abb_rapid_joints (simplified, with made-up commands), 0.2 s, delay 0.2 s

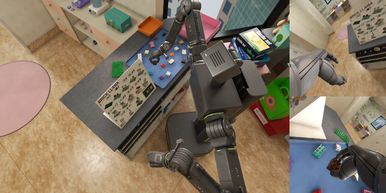R joints -2 125 -60 130 146 21 -34, 302 -458 77, 0 0 -100, 99 -12 0, 26, tips 13 18 104, 19 58 105, 4 57 105, -8 34 48, -18 34 44. L joints 134 90 -102 134 94 -81 31, 381 300 329, 0 0 -100, -97 26 0, 30, tips 13 -10 104, 12 -69 105, 5 -37 63, -8 -34 55, -17 -32 50. Torso joints 689. Base. Camera 397 388 1157, 1 -45 -89, -99 9 -6
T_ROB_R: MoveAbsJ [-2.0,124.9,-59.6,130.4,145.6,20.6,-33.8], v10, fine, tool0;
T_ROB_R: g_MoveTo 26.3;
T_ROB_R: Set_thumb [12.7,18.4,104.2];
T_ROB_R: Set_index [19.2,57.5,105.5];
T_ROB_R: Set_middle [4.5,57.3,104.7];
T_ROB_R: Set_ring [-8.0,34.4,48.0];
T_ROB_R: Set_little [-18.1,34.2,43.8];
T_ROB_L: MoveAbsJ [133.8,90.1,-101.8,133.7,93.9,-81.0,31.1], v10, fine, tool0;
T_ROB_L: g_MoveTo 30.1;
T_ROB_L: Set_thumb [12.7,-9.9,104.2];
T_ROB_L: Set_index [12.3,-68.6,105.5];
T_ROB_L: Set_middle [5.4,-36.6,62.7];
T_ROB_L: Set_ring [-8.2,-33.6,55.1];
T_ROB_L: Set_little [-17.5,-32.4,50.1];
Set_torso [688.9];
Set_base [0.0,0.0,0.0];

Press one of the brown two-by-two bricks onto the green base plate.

T_ROB_R: MoveAbsJ [-2.1,125.4,-56.9,127.7,146.3,16.8,-33.0], v60, fine, tool0;
T_ROB_R: g_MoveTo 11.4;
T_ROB_R: Set_thumb [14.8,38.9,98.4];
T_ROB_R: Set_index [19.0,46.8,102.2];
T_ROB_R: Set_middle [4.4,47.6,101.1];
T_ROB_R: Set_ring [-9.0,35.4,47.0];
T_ROB_R: Set_little [-18.1,35.2,42.8];
T_ROB_L: g_MoveTo 30.2;
T_ROB_L: Set_thumb [12.1,-9.9,104.9];
T_ROB_L: Set_index [12.4,-68.7,105.5];
T_ROB_L: Set_middle [5.4,-36.6,62.8];
T_ROB_L: Set_ring [-8.2,-33.7,54.5];
T_ROB_L: Set_little [-17.2,-32.5,50.2];
Set_base [0.0,-0.1,0.0];
